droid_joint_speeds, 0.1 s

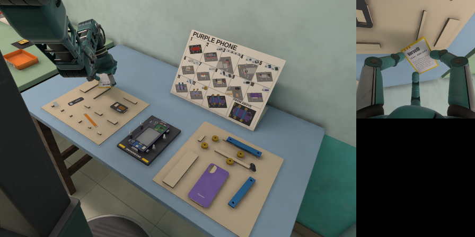R joints -22 30 63 -19 -105 -28, 555 154 77, 37 15 -92, 57 74 35, 60, tips 0 -35 151, 38 22 152, -31 18 152. Torso joints 805. Base. Camera -273 -357 719, 72 15 -68, 26 -96 6

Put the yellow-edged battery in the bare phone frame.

[0.32, -0.13, 0.22, 0.69, -0.17, 0.97, 0.69, 0.000, 0.000, 0.000, 0.000, 0.000, 0.000, 0.000, 0.000, 0.000, 0.000, 0.000, 0.000, 0.00]
